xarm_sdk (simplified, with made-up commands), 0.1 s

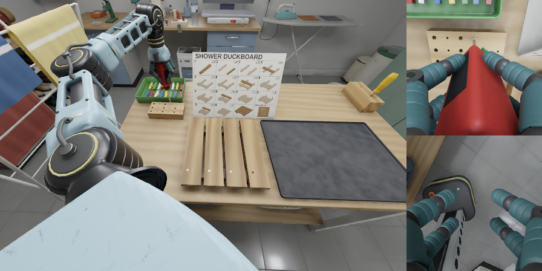R 388 -317 152, 0 0 -100, -20 -98 0, 36, tips 19 -26 131, 19 26 131, -19 26 131, -19 -26 131. L 426 613 193, 0 -1 -100, 67 -74 1, 15, tips 22 15 129, 19 -16 129, -19 -15 129, -19 18 130. Base. Head 44 52. Camera 106 53 554, 44 44 -78, 70 -71 0
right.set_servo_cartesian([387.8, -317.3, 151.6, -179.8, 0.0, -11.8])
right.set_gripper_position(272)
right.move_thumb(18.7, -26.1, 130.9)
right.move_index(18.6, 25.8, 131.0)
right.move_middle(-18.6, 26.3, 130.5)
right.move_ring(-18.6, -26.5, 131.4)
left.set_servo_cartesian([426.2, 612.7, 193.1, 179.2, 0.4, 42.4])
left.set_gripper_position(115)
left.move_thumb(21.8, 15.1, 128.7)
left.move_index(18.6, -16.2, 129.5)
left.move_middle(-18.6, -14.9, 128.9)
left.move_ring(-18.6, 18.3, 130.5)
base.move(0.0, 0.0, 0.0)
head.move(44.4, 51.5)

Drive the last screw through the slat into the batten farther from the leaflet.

right.set_servo_cartesian([387.9, -317.3, 151.4, -179.8, 0.1, -11.8])
right.set_gripper_position(273)
right.move_index(18.6, 25.9, 130.9)
right.move_middle(-18.6, 26.6, 130.6)
right.move_ring(-18.6, -26.2, 131.4)
left.set_servo_cartesian([426.3, 612.6, 189.0, 179.3, 0.5, 42.4])
left.set_gripper_position(4)
left.move_thumb(18.5, -14.3, 111.3)
left.move_index(18.6, 27.7, 95.6)
left.move_middle(-18.6, 27.6, 96.5)
left.move_ring(-18.6, -27.7, 95.4)
base.move(0.0, 0.2, 0.0)
head.move(44.3, 51.5)
